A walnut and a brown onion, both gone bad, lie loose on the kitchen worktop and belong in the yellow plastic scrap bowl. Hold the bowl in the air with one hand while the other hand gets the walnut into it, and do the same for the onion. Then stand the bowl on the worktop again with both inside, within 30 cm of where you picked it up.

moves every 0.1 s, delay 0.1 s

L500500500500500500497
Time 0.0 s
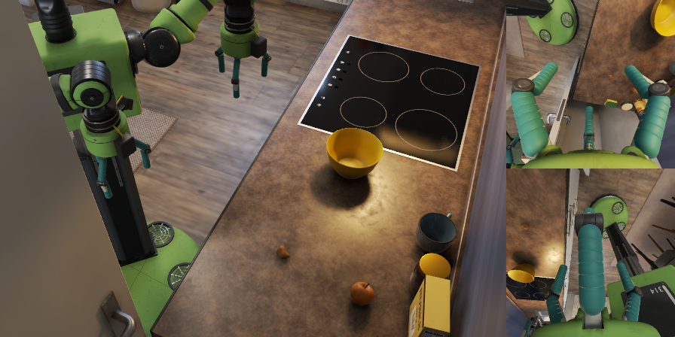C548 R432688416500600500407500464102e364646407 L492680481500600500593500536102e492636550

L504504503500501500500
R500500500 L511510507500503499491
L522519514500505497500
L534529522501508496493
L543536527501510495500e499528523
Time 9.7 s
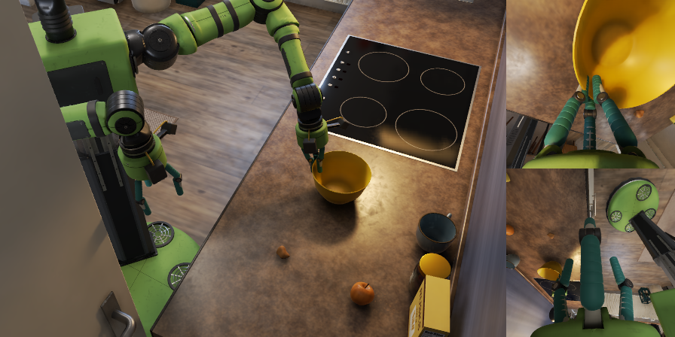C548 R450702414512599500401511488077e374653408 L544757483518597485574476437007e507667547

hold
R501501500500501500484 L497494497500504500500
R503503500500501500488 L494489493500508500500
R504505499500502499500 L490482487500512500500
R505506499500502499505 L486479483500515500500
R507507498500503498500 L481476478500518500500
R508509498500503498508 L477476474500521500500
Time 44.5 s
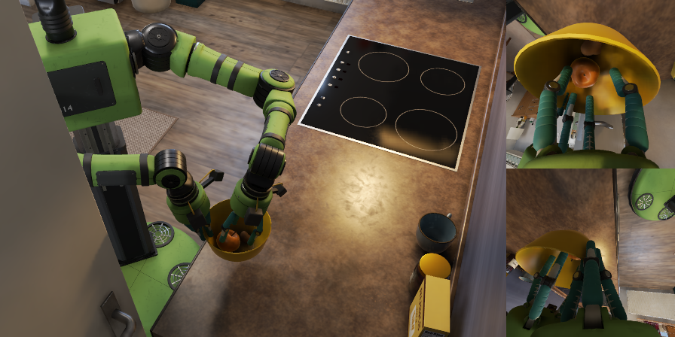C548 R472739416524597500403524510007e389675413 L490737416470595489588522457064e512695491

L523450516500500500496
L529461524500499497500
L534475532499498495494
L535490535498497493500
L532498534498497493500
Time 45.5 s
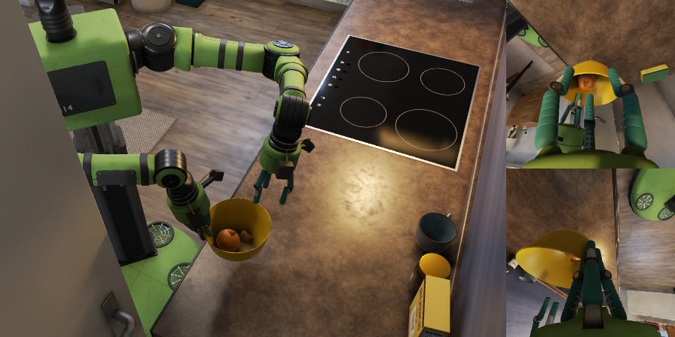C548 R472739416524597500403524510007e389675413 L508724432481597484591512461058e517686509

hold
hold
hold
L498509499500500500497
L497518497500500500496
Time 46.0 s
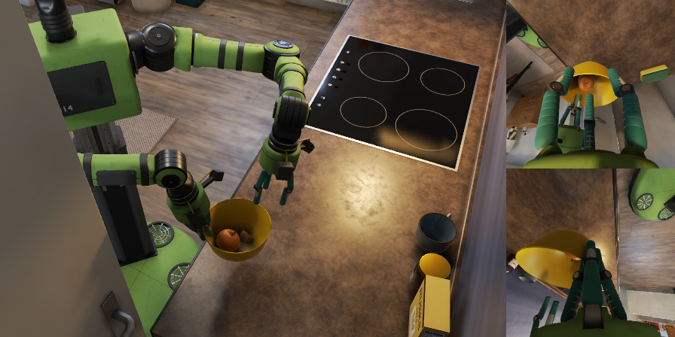C548 R472739416524597500403524510007e389675413 L508724432481597484591511461058e517686509

L496527496
L495529495500500501500
L495528496
L495525496
L496520497e500502499
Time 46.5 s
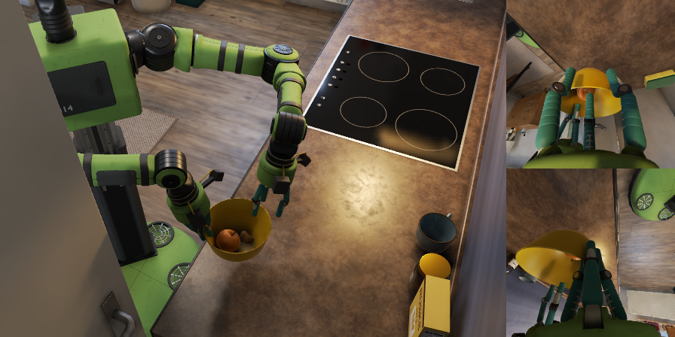C548 R472739416524597500403524510007e389675413 L506735430481597484591512461054e516689509

L497515498
L498509499
hold
hold
L500500500500500500460
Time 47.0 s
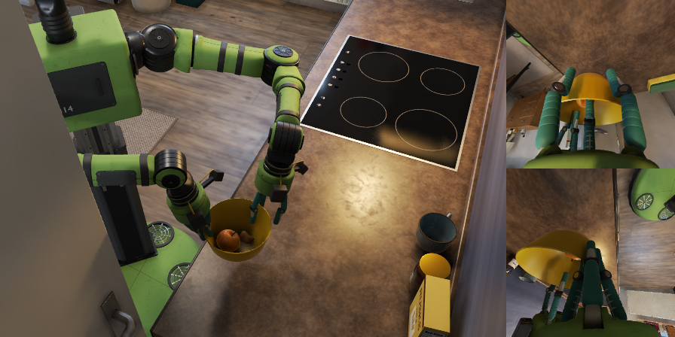C548 R472739416524597500403524510007e389676413 L505740429481597484591512461054e516689508

L500500500500500500460
L500500500500500500460
L500500500500500500467
hold
hold
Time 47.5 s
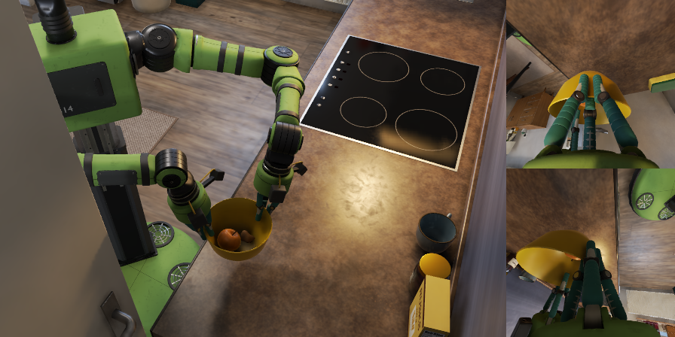C548 R472739416524597500403524509007e389676414 L505740429480597484591512460009e516690508

hold
hold
hold
hold
hold
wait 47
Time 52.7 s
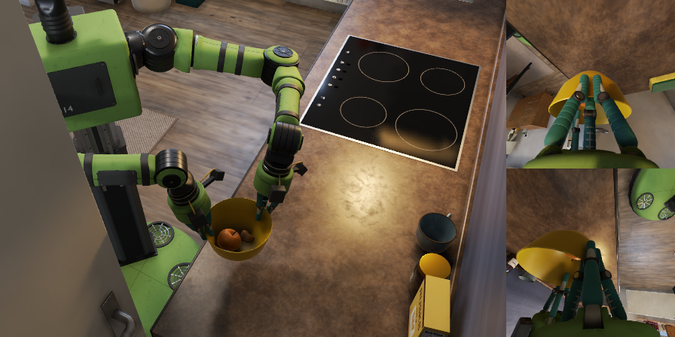C548 R472739416524597500403524509007e389676414 L505740429480597484591512460009e516690508

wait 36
R500500500
hold
hold
hold
hold
R500500500
hold
hold
hold
hold
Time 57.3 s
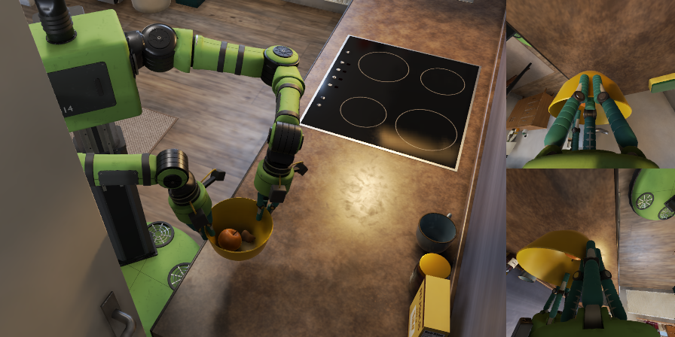C548 R473739416524597500403524510007e390676414 L505740429480597484591512460009e516690508

hold
hold
hold
R500500500500500500539
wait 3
R498498500
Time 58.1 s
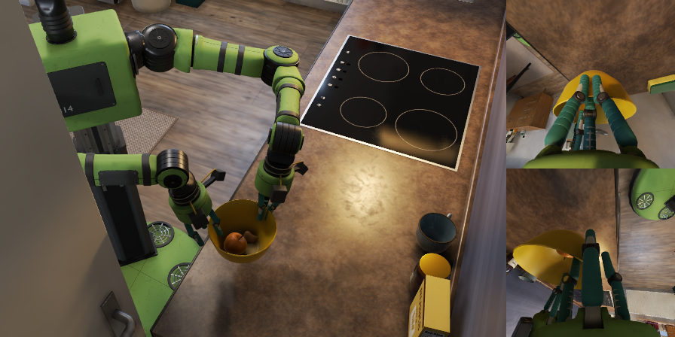C548 R473739416524597501403524510046e390676414 L506740429481597485591512461007e516690508

R495488499
R490476498
R483461498
R475452498500500500513 L501499502
R461455499 L507500508
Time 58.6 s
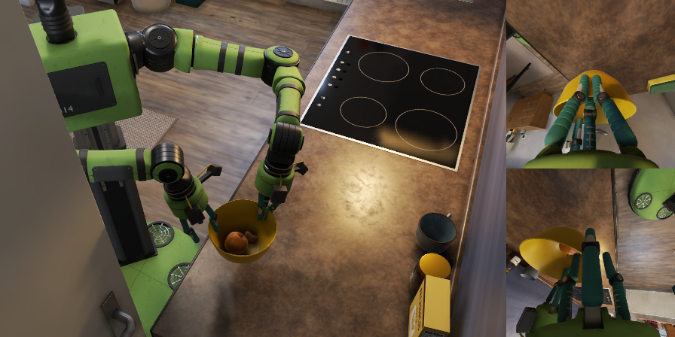C548 R470733416524597500403524510046e387672412 L506740429481597485591512461007e516690508

R450465500500500500524 L516501517
R443476500 L528502528
R444484500500500501506 L538502538500499500500
R454489500 L545503545
R467494500501500501500 L548503548
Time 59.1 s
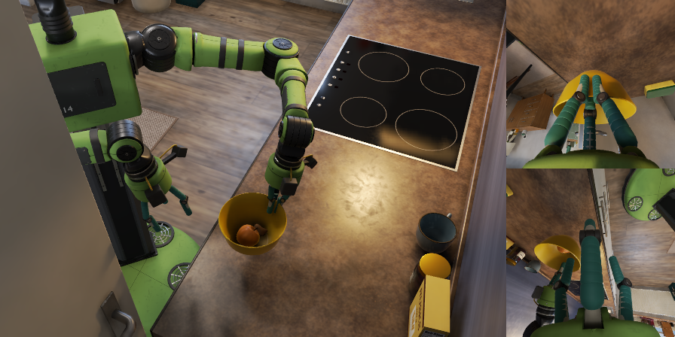C548 R451718415525597500404525509075e368663403 L513741437481597485591512461007e516687516

R481497500 L548504548
L546505546
L542509542501500499500
L537513537
R500500500 L530520530
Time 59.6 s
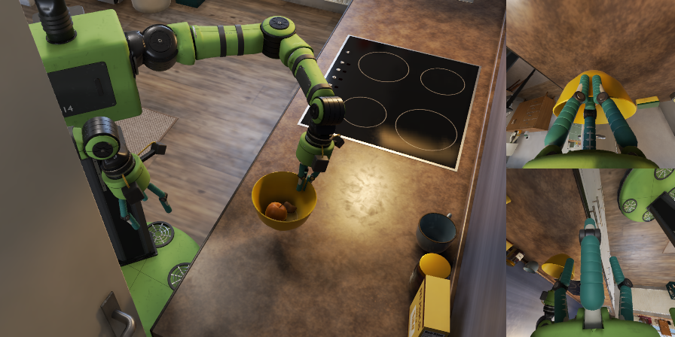C548 R443717415524597500403524510075e360662401 L532743456481597485592512462007e515680528

L523524522
L514525514
L508524508
L503520503
L501516501
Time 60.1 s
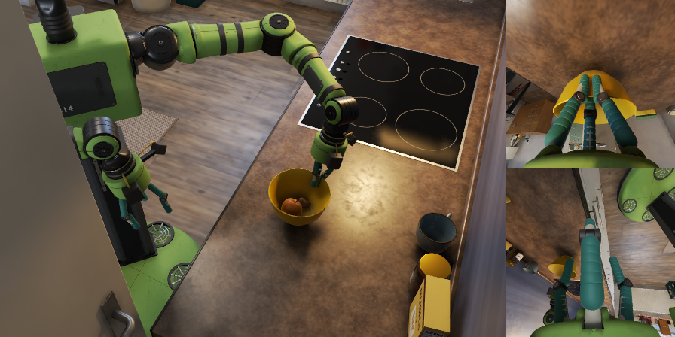C548 R443717415524597501403524510075e360662401 L542752465481597486592512462007e515680530

L499510500
hold
hold
hold
hold
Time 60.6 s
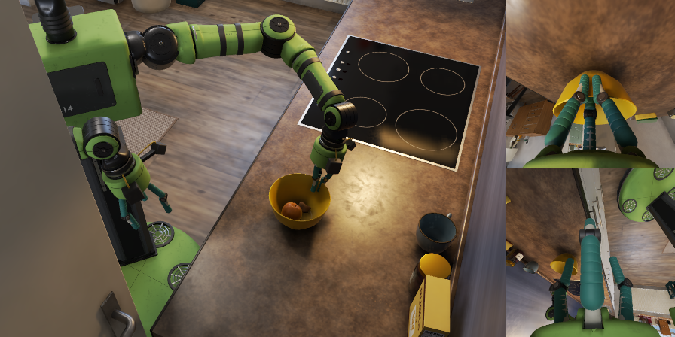C548 R443717415524597501403524510075e360662401 L542756465482597485592511462007e515681530

hold
L500501501501500501539
hold
hold
hold
